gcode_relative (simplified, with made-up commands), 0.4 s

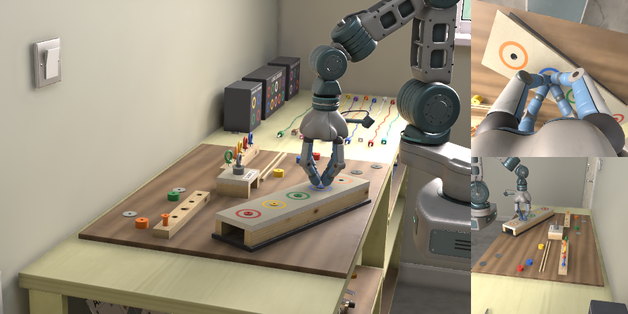R 395 -4 94, 0 0 -100, 57 82 0, 8, tips 0 -12 158, 16 0 157, 0 15 157, -13 0 157. Base. Camera 112 1625 614, 27 -92 -28, -96 -29 3

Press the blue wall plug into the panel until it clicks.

G91 G1 X0.1 Y0.1 Z-6.1 A0.0 B0.0 C0.0 S0.0
M100 (thumb) 0.0 3.8 -0.1
M100 (index) -4.4 0.0 0.2
M100 (middle) 0.0 -4.9 0.3
M100 (ring) 4.8 0.0 -0.1
